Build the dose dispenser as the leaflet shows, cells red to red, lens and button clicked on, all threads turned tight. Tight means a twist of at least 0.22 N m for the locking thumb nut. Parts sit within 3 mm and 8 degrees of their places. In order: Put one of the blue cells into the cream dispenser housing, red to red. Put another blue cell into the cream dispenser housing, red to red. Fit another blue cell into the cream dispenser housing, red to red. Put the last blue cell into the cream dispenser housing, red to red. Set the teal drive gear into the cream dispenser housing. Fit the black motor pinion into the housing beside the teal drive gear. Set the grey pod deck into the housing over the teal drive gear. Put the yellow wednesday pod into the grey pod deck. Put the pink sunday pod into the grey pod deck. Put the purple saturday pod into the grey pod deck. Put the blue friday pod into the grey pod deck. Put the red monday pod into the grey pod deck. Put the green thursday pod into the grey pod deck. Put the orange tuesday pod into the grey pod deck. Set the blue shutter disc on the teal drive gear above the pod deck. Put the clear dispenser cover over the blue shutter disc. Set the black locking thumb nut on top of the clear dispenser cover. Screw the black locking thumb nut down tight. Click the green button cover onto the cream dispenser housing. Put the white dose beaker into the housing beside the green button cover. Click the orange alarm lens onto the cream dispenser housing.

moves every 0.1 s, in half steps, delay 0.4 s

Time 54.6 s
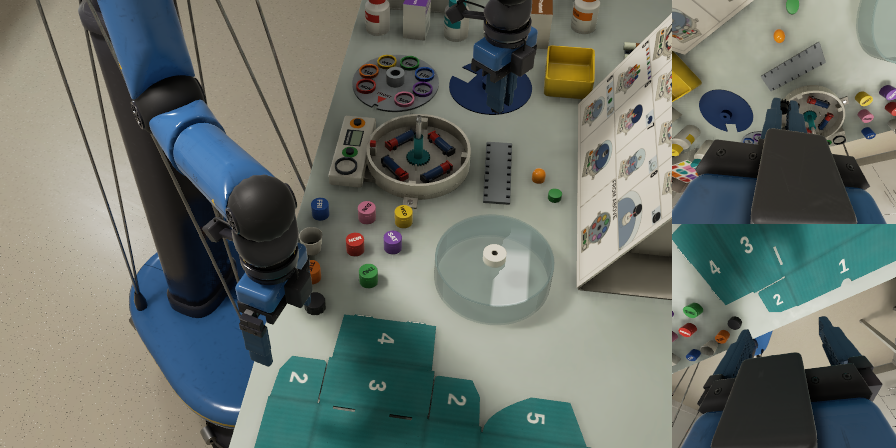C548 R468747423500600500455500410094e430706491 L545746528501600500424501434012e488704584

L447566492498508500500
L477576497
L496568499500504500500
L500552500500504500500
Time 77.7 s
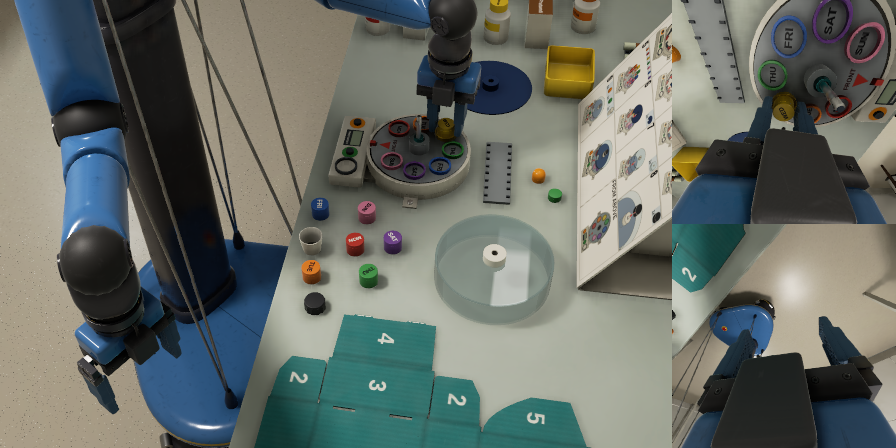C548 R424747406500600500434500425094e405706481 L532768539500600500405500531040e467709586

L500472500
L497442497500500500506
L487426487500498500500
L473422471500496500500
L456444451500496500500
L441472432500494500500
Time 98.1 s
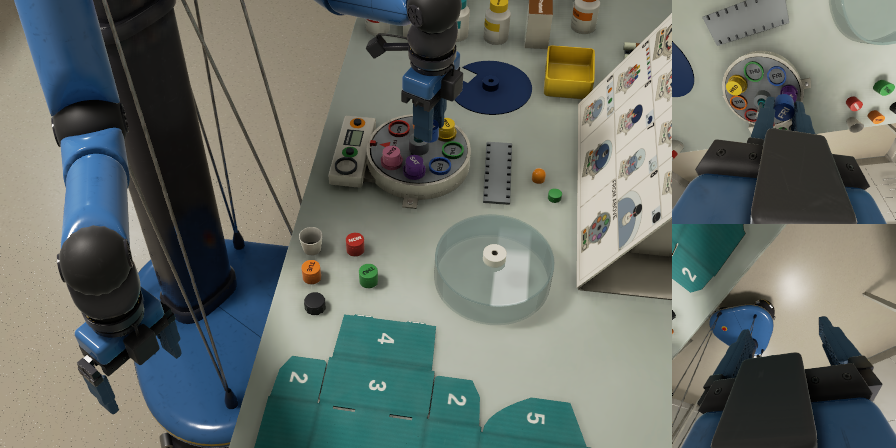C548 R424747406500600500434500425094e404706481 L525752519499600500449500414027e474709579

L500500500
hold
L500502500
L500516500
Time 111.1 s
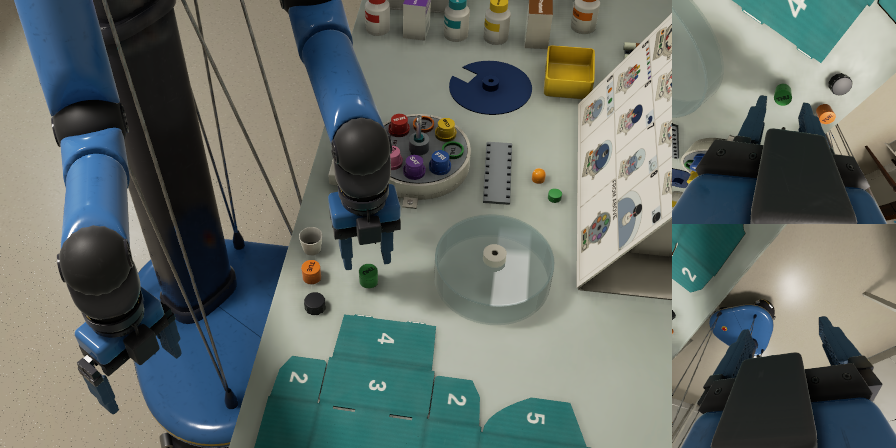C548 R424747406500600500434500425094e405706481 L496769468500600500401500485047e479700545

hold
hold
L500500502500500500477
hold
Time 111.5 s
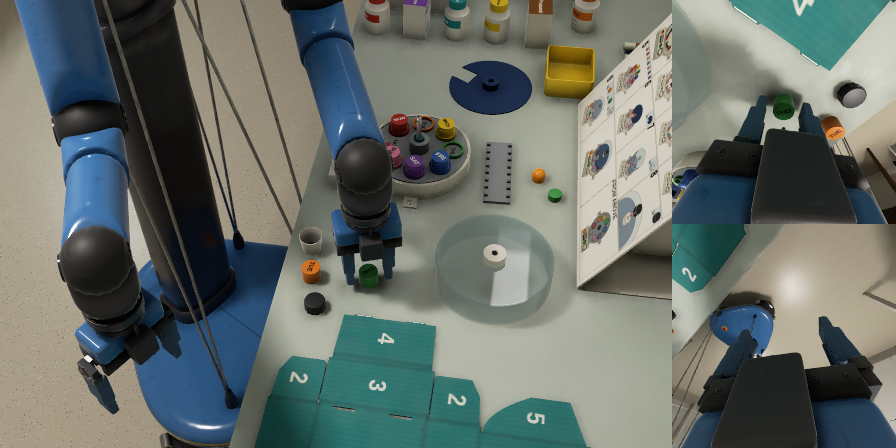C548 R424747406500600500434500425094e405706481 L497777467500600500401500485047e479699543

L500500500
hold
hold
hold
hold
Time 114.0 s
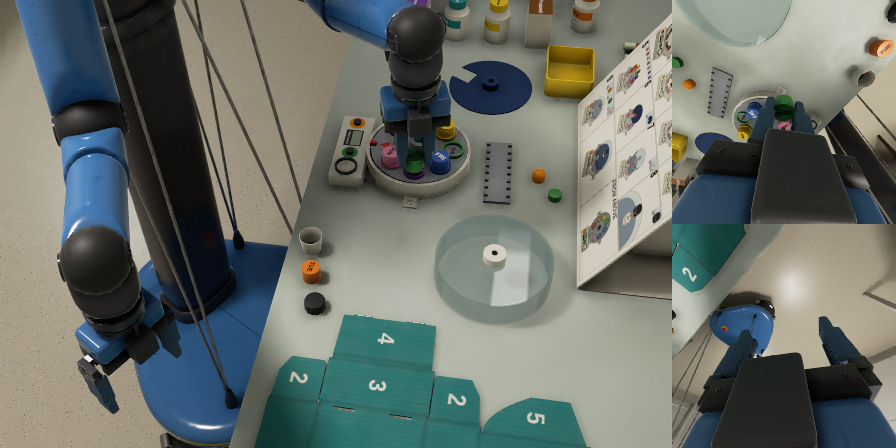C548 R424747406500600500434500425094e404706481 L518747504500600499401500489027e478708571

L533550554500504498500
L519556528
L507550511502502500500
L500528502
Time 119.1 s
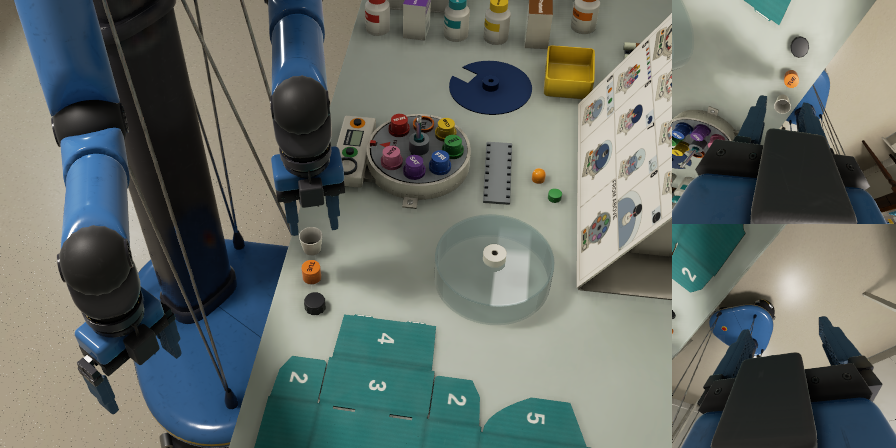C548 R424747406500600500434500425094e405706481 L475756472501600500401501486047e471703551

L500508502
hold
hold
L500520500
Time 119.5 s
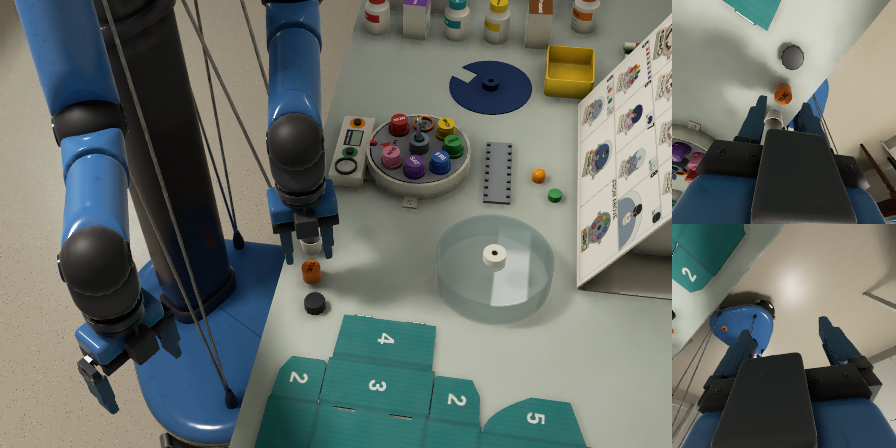C548 R424747406500600500434500425094e405706481 L474767470500600500401500484047e471702550

L502540500
L502544500
L500536500
L500520500
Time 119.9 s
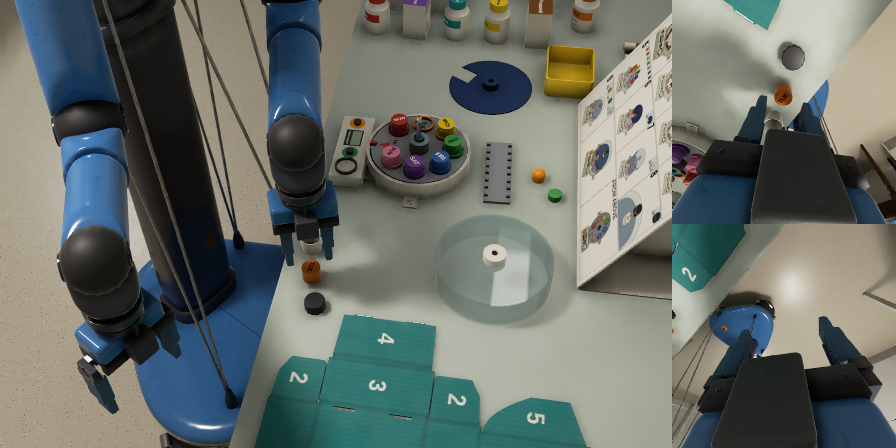C548 R424747406500600500434500425094e404706481 L474769471500600500401500484047e471702550

hold
hold
L500498500500500500477
hold
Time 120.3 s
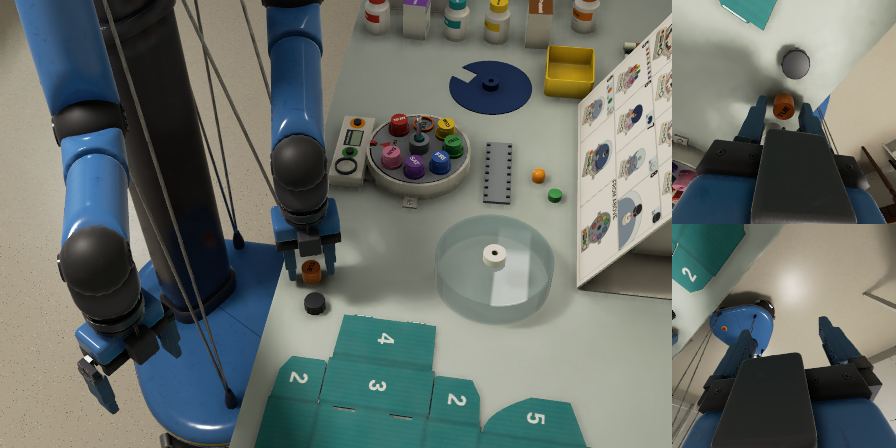C548 R424747406500600500434500425094e405706481 L475777470500600500401500484047e471702549

hold
hold
hold
hold
hold
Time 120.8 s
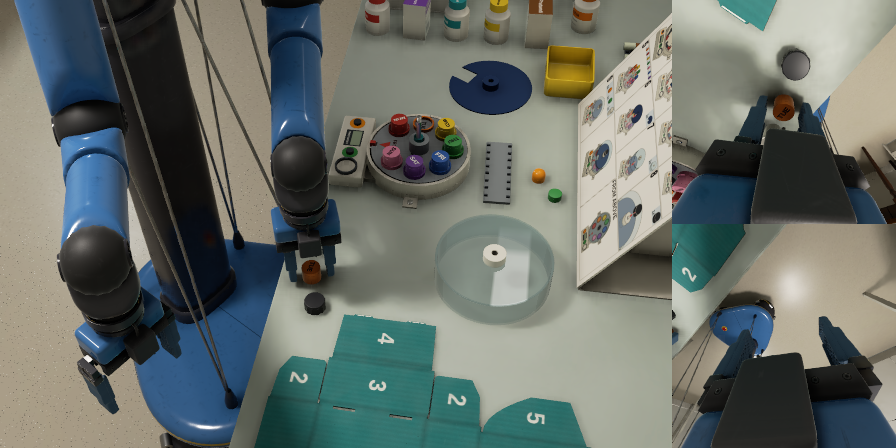C548 R424747406500600500434500425094e405706481 L475777470500600500401500484032e471702549

L500500500500500500495
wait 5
L498472500
L498444500
L500422502500494500500
L503408505500486500500
L510406516500478500500
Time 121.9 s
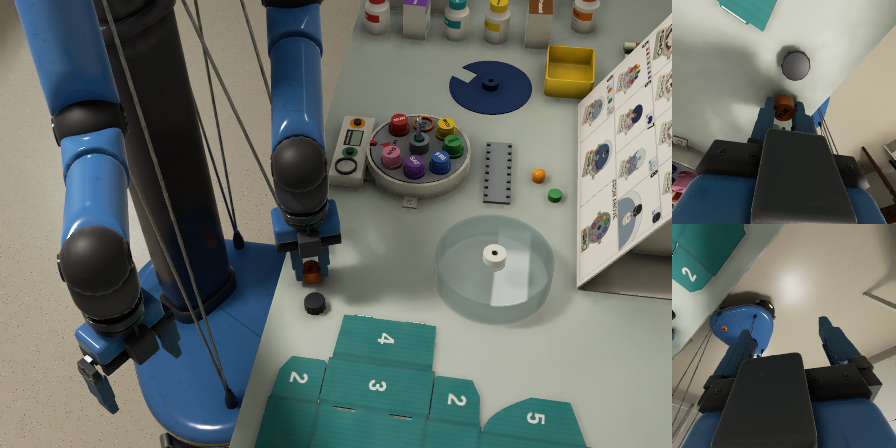C548 R424747406500600500434500425094e405706481 L475776470500600500401500484027e471702549

L519414530502476500500
L536442555502476500500
L548470575502474500500
L553490586500474500500
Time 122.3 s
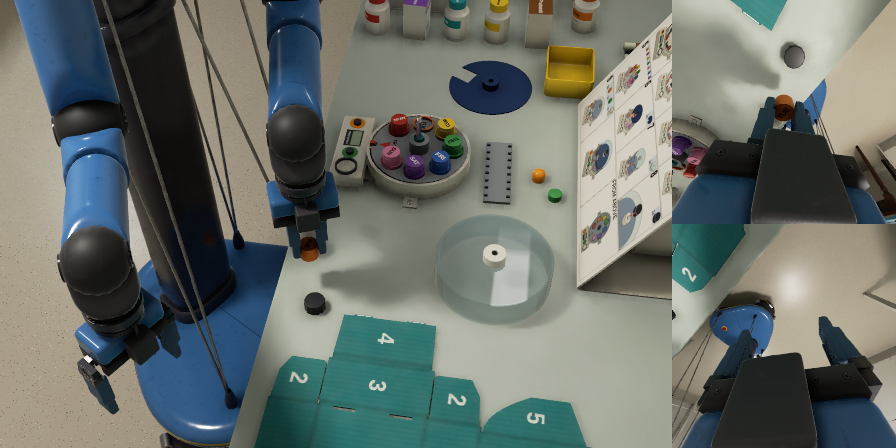C548 R424747406500600500434500425094e404706481 L475758471500600499403500477027e471703552

L556498590500474500500
L556500588502474500500
L555500586502474500500
L555502586502476500500
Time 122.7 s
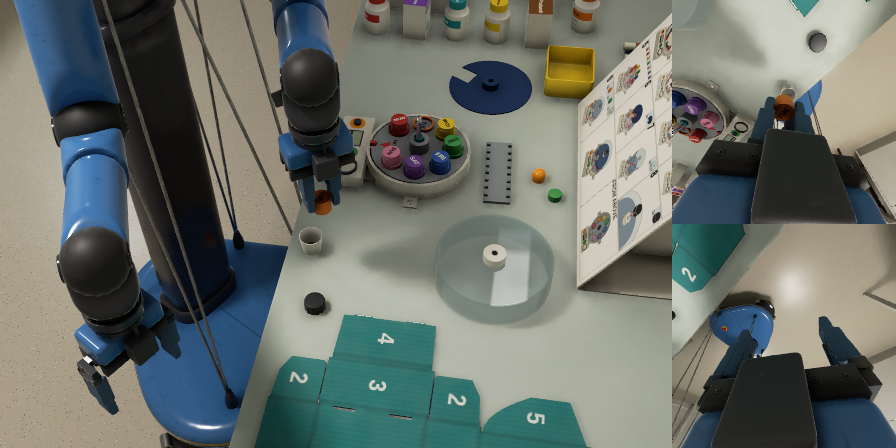C548 R424747406500600500434500425094e404706481 L483746484500600499409500459027e473707564

L555502586502476500500
L555500586500474500500
L555500586500474500500
L556502588501474498500
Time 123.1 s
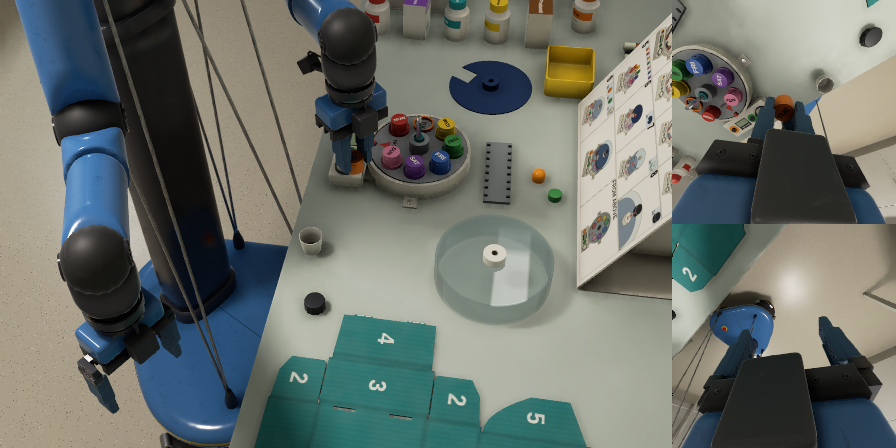C548 R424747406500600500434500425094e405706481 L496746504500600499419499442027e471709579

L556502588501476498500
L555506586502476500500
L554516580502474500500
L544534564501476498500
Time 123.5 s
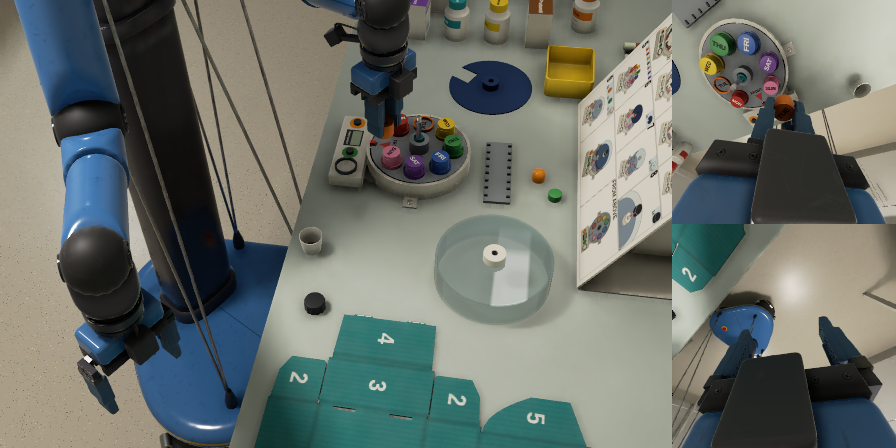C548 R424747406500600500434500425094e404706481 L508746523499600499432499427027e466709589

L529552547501480498500
L516554525502486500500
L506546509500490500500
L502526501500494498500
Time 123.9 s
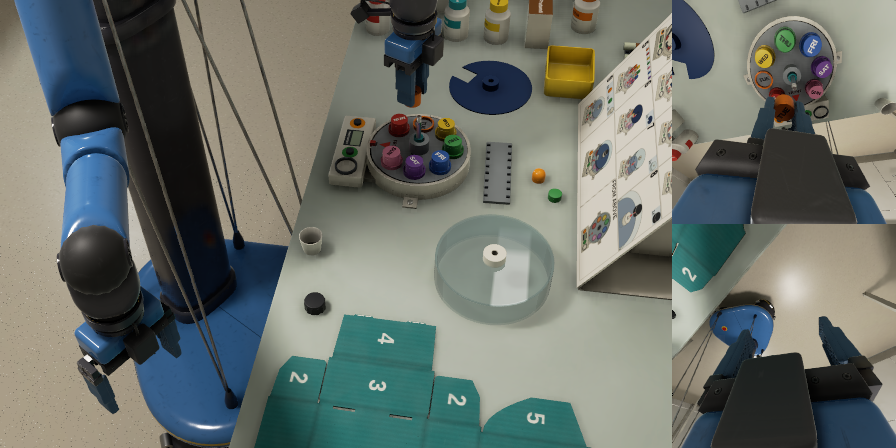C548 R424747406500600500434500425094e404706481 L519749541499600499447499415027e460708592

L500508502
hold
L500500500
L500502500
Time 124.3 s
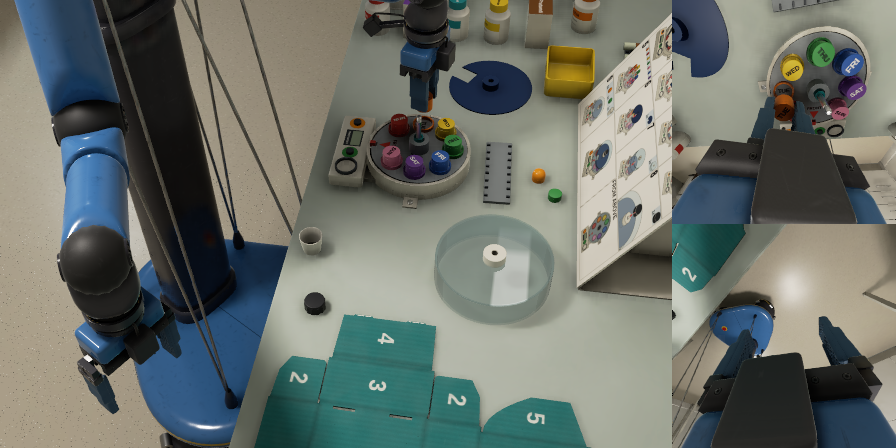C548 R424747406500600500434500425094e404706481 L522760545500600500456500410027e458708593

L500514500
L500528500
L500526500
L500516500
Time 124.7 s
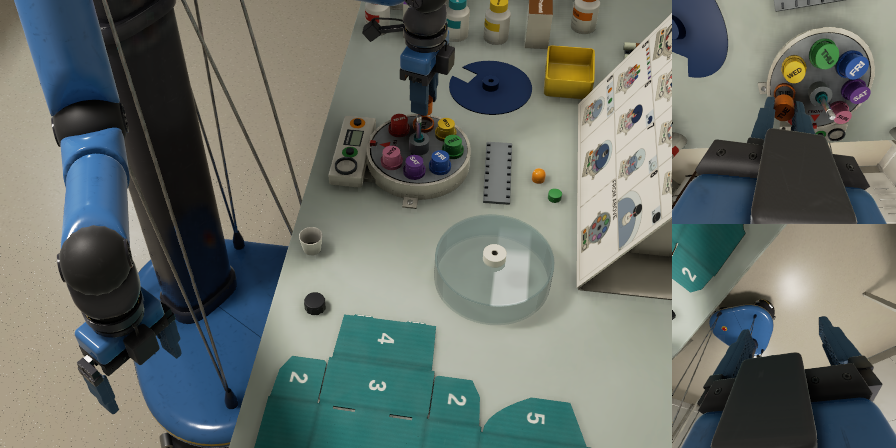C548 R424747406500600500434500425094e405706481 L522760546500600500456500410027e458708593

L498510500
L498510500
L500510500
L500508500
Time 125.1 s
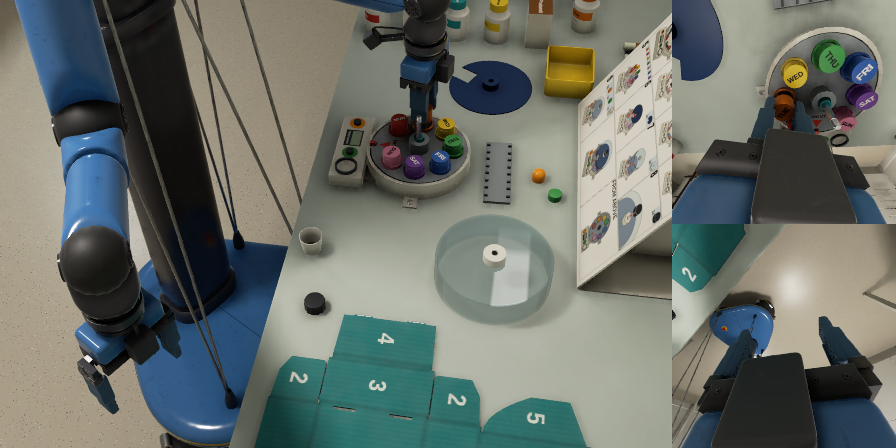C548 R424747406500600500434500425094e405706481 L522765546500600500456500410027e458708593

L500506500
L500506500
hold
hold
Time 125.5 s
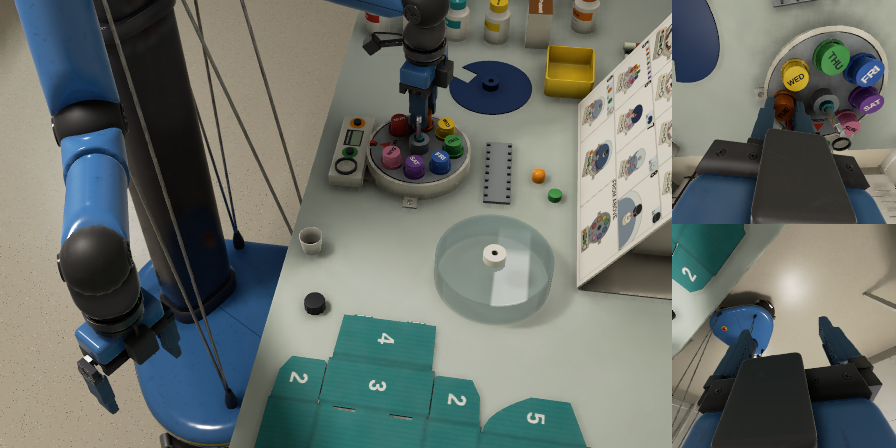C548 R424747406500600500434500425094e405706481 L522767546500600500456500410027e458708593

L500500500500500500513
hold
hold
hold
hold
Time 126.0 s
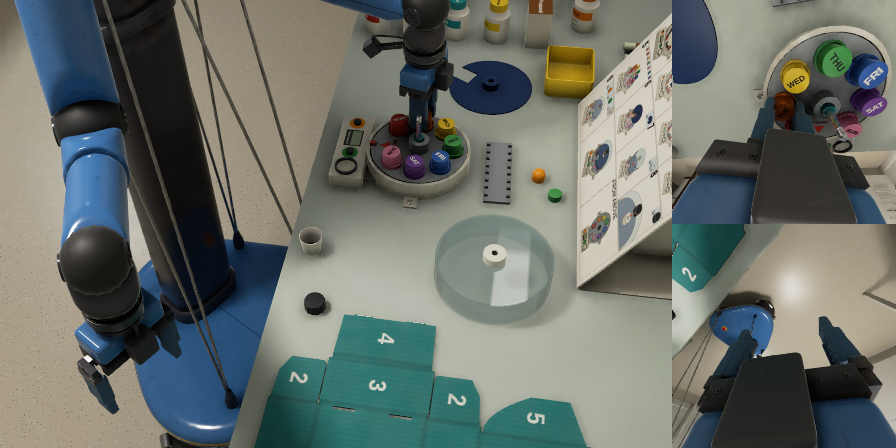C548 R424747406500600500434500425094e405706481 L522768546500600500456500410027e458708593

hold
L500472500
L502444501500500500508
L511428512500498500500
L524424525500496500500
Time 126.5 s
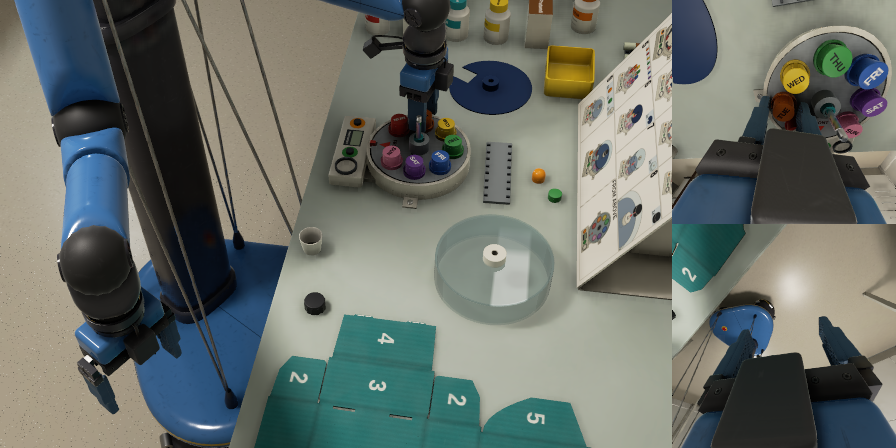C548 R424747406500600500434500425094e405706481 L522769546500600500456500410040e458708593

L543444543500496502500
L559470560
L567486568502496500500
L570498572502496500500
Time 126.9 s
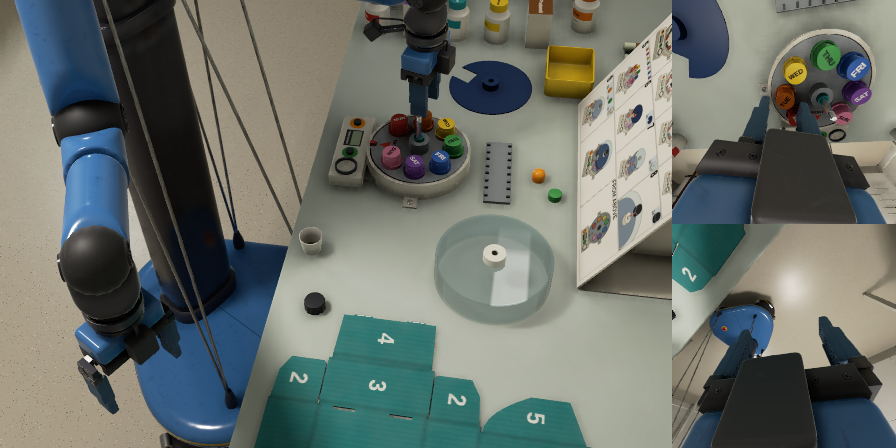C548 R424747406500600500434500425094e405706481 L524756547501600500457500410041e458708591

L572502571500496500500
L570506570
L565524567502496500500
L556544557
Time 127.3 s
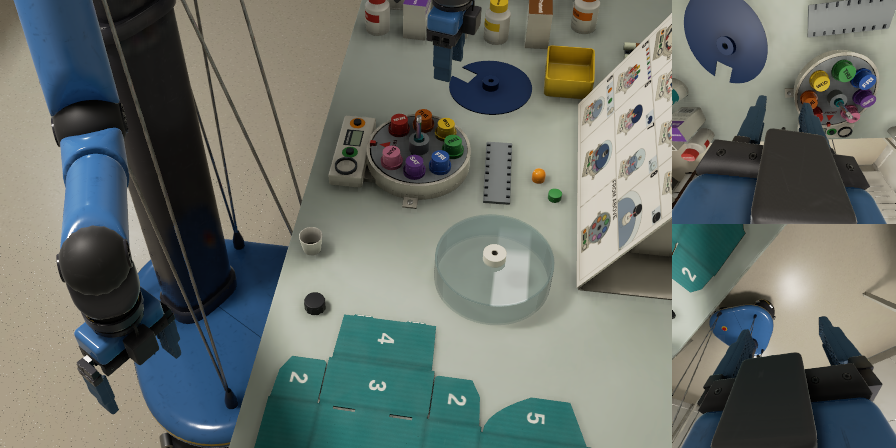C548 R424747406500600500434500425094e404706481 L537749561500600500460500409048e465709586

L537562536502498500500
L516572517501496498500
L503564505
L498548500
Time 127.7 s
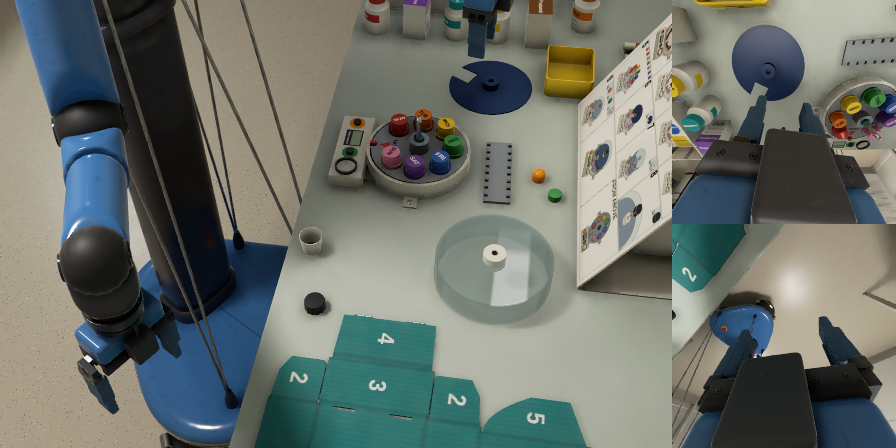C548 R424747406500600500434500425094e404706481 L552753576499600499462499407048e475709584

L498526499
L500508498500500500500
hold
hold
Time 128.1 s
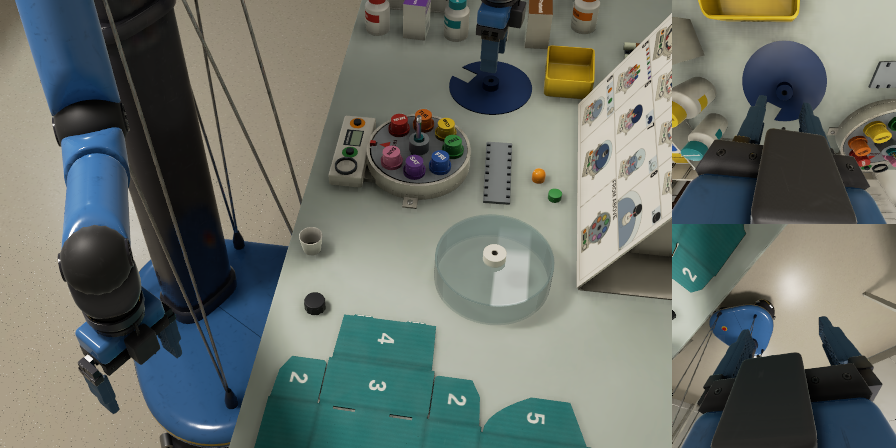C548 R424747406500600500434500425094e405706481 L555767579500600500464500407048e475709584

L502520501
L502540501
L500542500
L500534500
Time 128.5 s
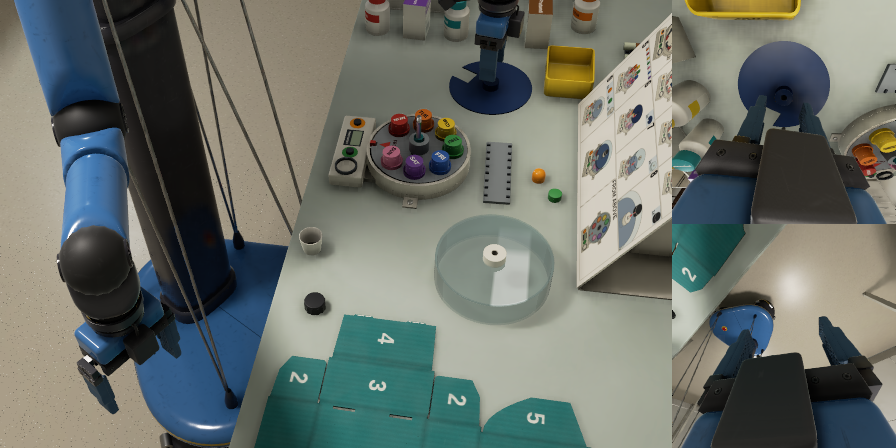C548 R424747406500600500434500425094e404706481 L555769579500600500464500407048e475709584

L500518500
hold
hold
L498500500500500500475
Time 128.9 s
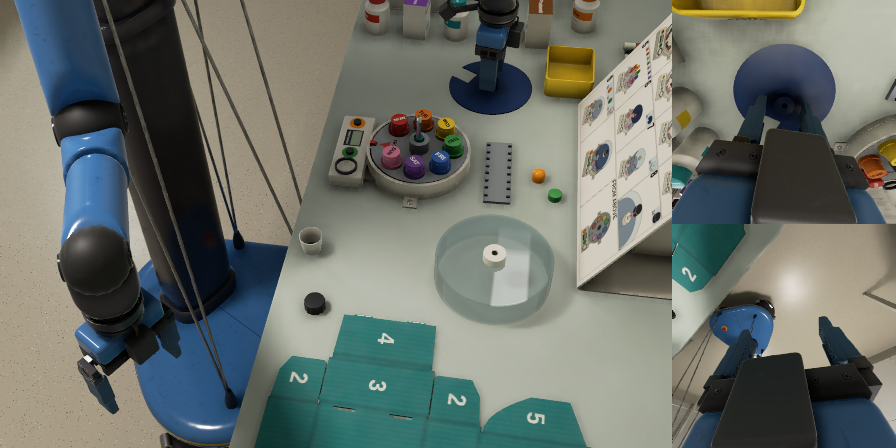C548 R424747406500600500434500425094e405706481 L556777579500600500464500407048e477709584

hold
hold
hold
hold
L500500500500500500493
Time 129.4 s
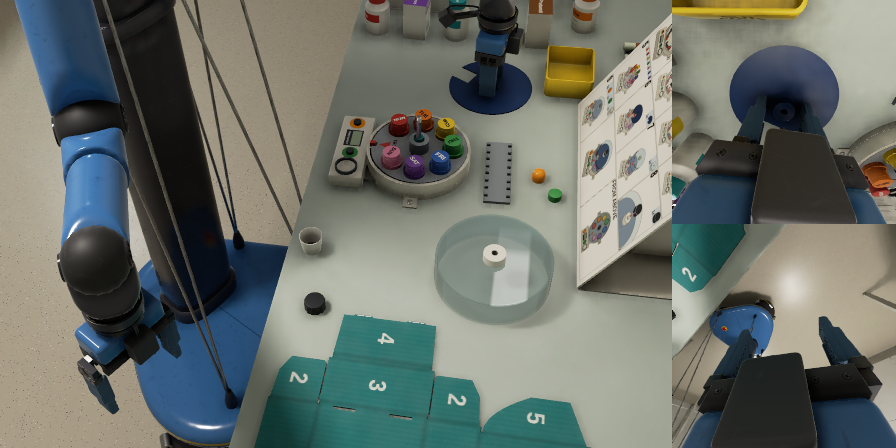C548 R424747406500600500434500425094e405706481 L556778579500600500464500407048e477709584

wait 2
L500474500
L500444500
L500424500500494500500
L498410499500488500500
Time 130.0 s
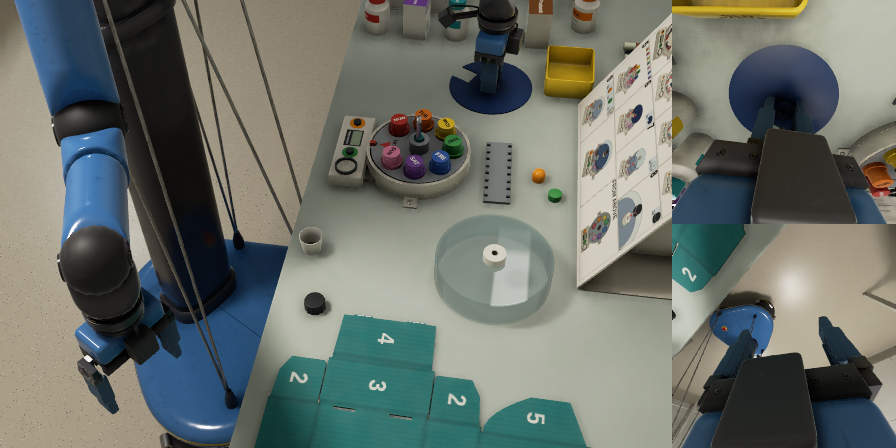C548 R424747406500600500434500425094e405706481 L556778579500600500464500407027e477709584

L491406490500484500500
L482412475500482502500
L465436455500482502500
L450464436500482500500
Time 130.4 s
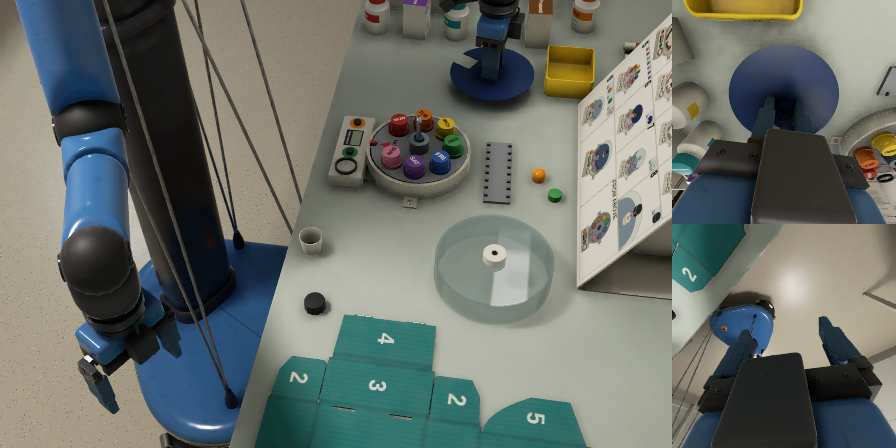C548 R424747406500600500434500425094e405706481 L556765579500600500467500406027e475709584

L443484425498480500500
L438494420498480500500
L438500420499480502500
L440502422499480502500
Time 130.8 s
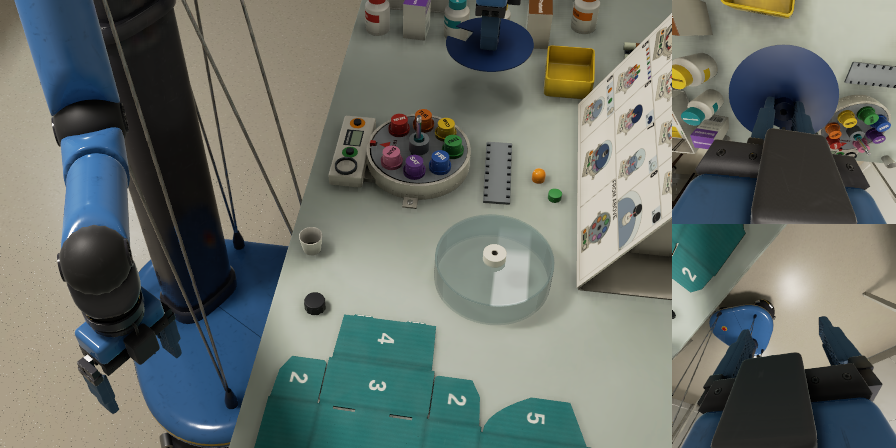C548 R424747406500600500434500425094e405706481 L550749571500600501480501402027e472709584

L440502420498480500500
L440502422498482500500
L444504429498482500500
L450506438498484500500
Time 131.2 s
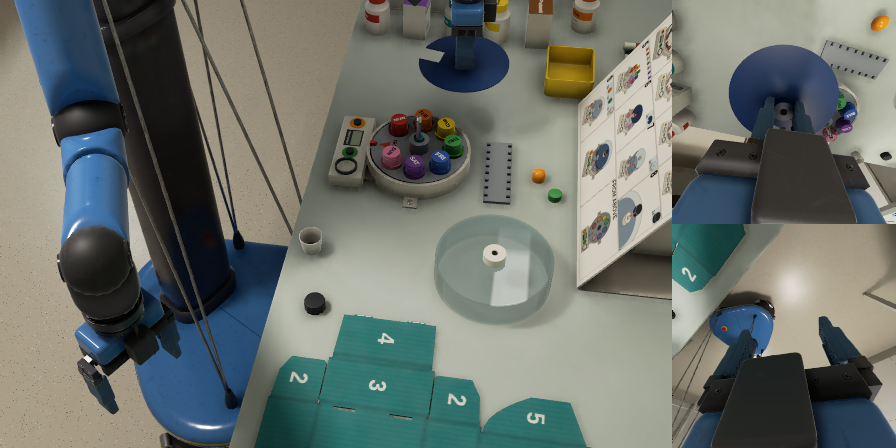C548 R424747406500600500434500425094e404706481 L537747554500600500495500400027e466709586

L462510451500488500500
L473514465500492500500
L487510480
hold
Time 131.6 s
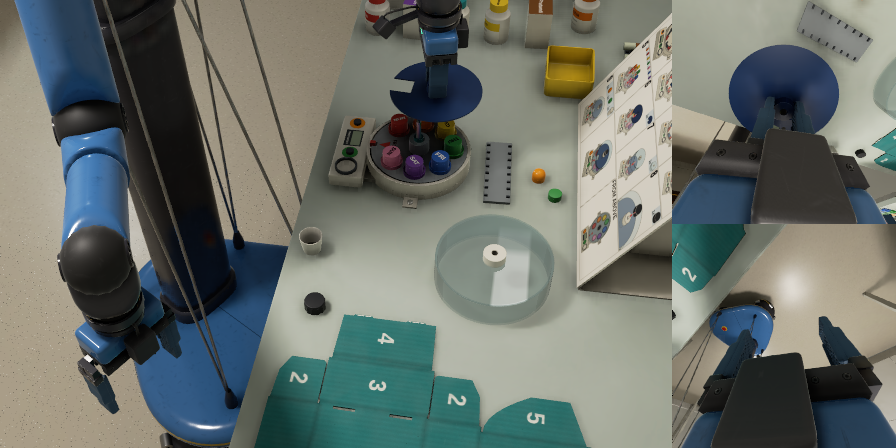C548 R424747406500600500434500425094e405706481 L524748538500600500509500400027e465709588

hold
L500500500
hold
L500504500
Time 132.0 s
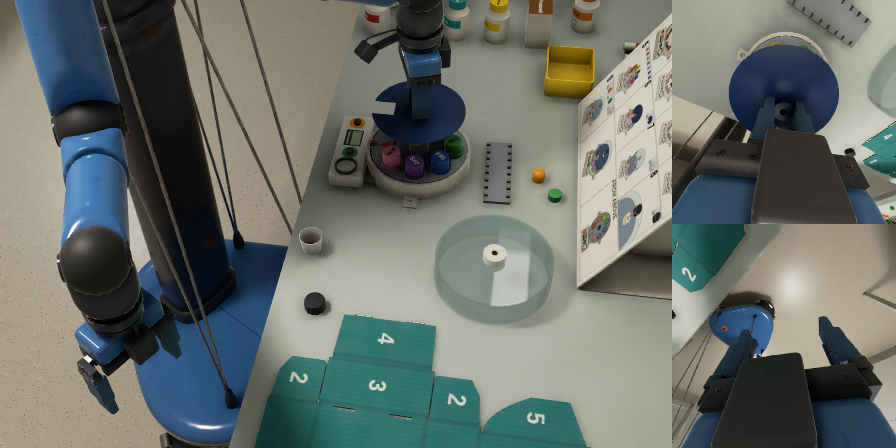C548 R424747406500600500434500425094e405706481 L519750531500600500514500401027e466709588

L500508500
L500510500
L500510500
L500508500
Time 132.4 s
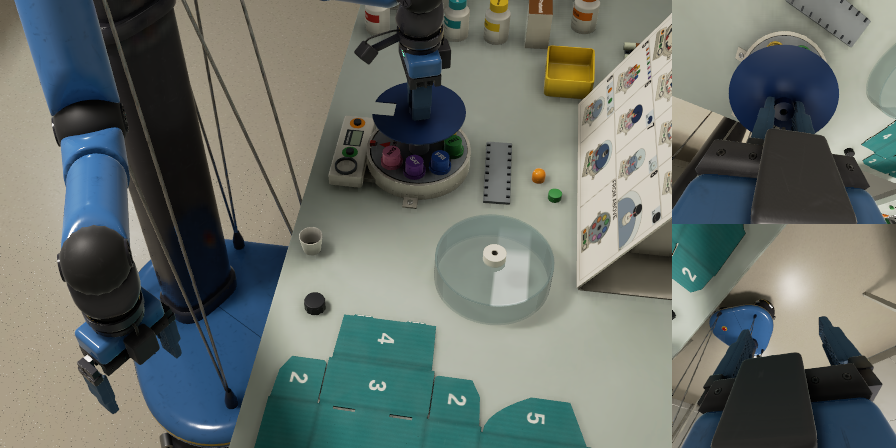C548 R424747406500600500434500425094e405706481 L519750531500600500514500401027e466709588

L500510500
L500516502
L500522502
L500530500
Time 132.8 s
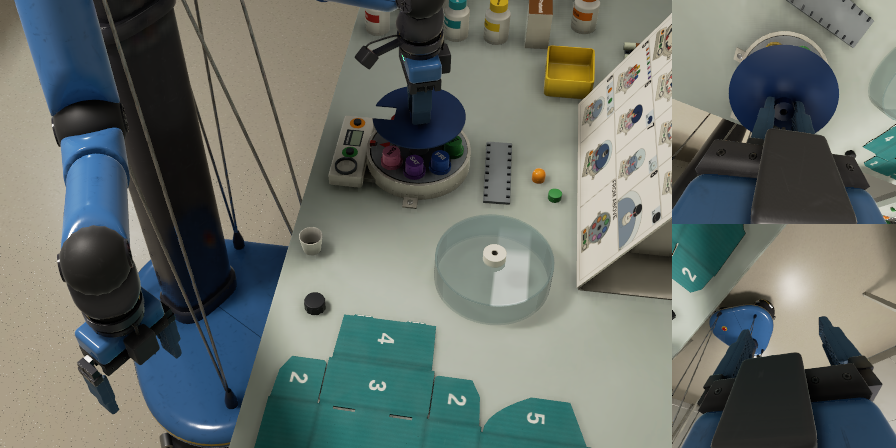C548 R424747406500600500434500425094e405706481 L519753531500600500514500401027e465709589

L500536500
L500528500
L500518500
L498510500
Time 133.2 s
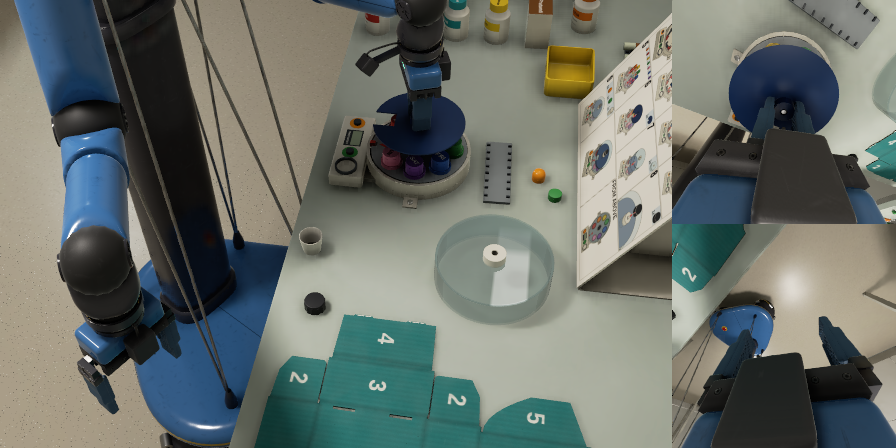C548 R424747406500600500434500425094e405706481 L519758531500600500514500401027e465709589

L498506500
hold
L500500500
hold
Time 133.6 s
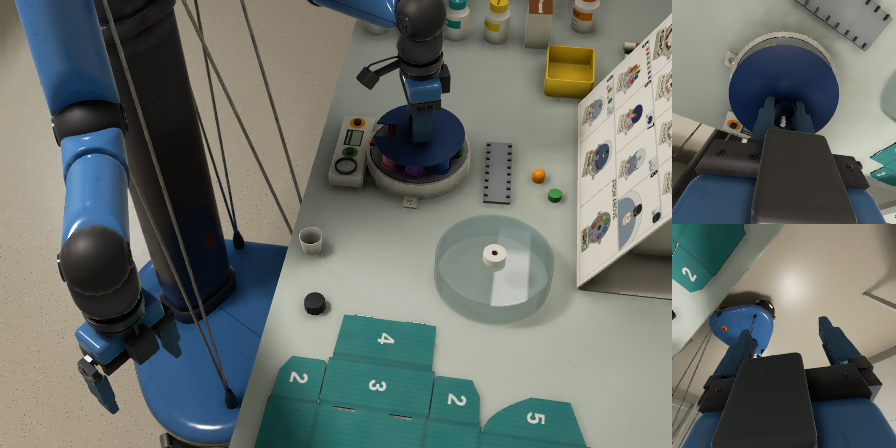C548 R424747406500600500434500425094e405706481 L519763531500600500514500401027e464709590

hold
L500500500500500500514
hold
hold
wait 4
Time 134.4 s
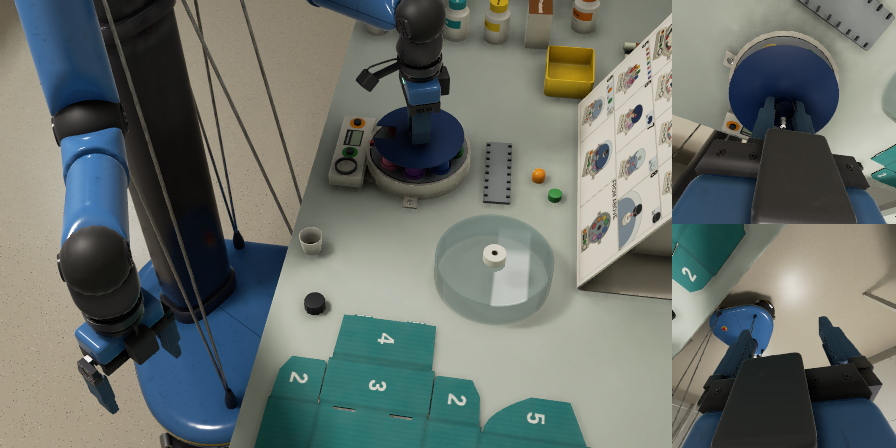C548 R424747406500600500434500425094e405706481 L519763531500600500514500401027e465709590

hold
L500474502
L501450498500500500511
L509442475500502500500
L517446451500504502500
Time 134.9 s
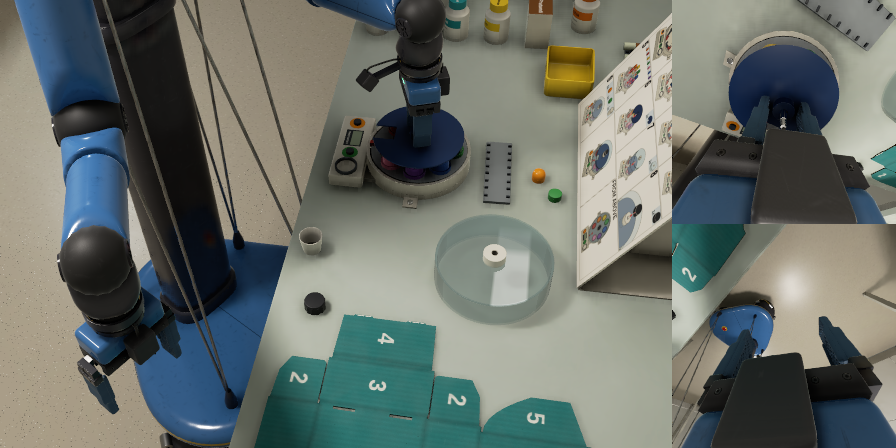C548 R424747406500600500434500425094e405706481 L519763531500600500514500401041e465709590

L527464430500506502500
L533486414500506500500
L534496410500506500500
L534498410500506500500
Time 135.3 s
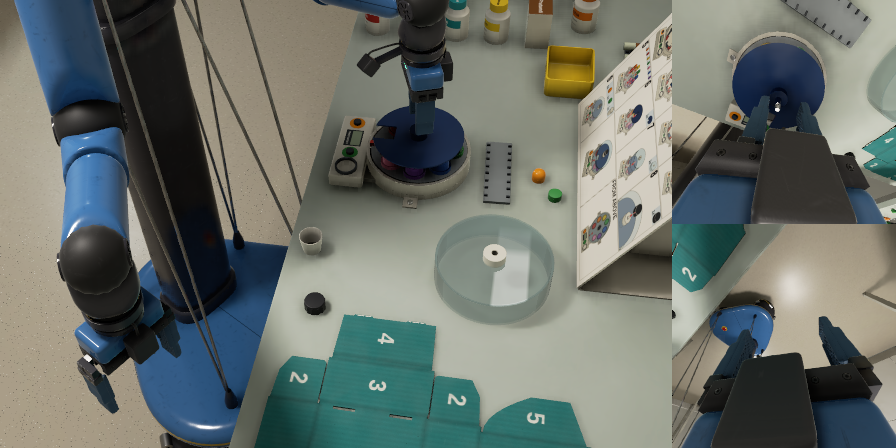C548 R424747406500600500434500425094e404706481 L521751526500600500512500401052e469709584

L532498410498506500500
L533498412498506500500
L533500412498506500500
L532500410500506498500
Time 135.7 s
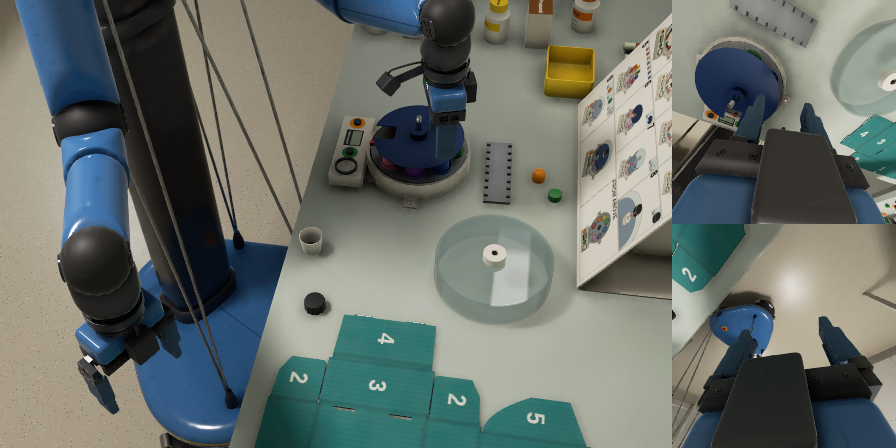C548 R424747406500600500434500425094e405706481 L529750506500600501508501400052e481707569

L532500410500506498500
L533504412498504500500
L528514426498504500500
L521526442498504499500
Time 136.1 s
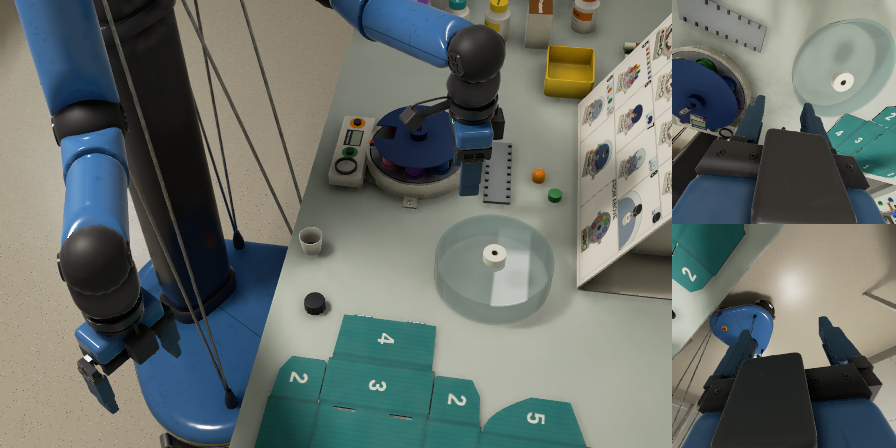C548 R424747406500600500434500425094e404706481 L536750487500600501503501400052e492700552

L514536464498504499500
L507536484
L503522495500502500500
hold
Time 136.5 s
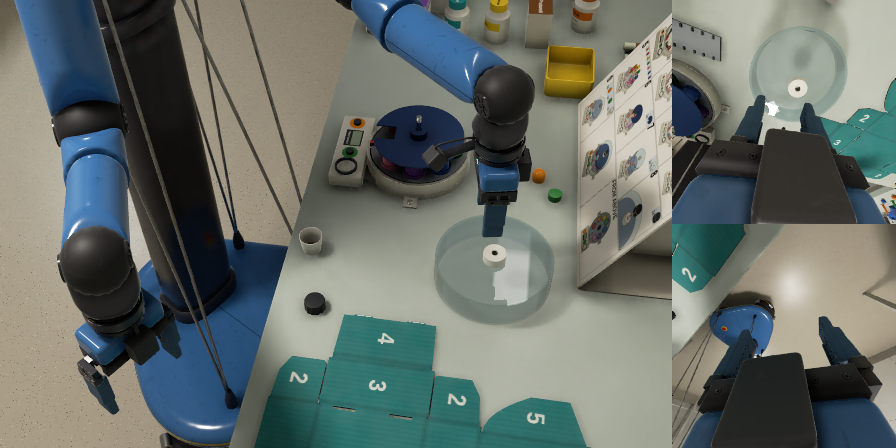C548 R424747406500600500434500425094e404706481 L542753470500600500500500400052e500690537

hold
hold
L500520500
L502540500
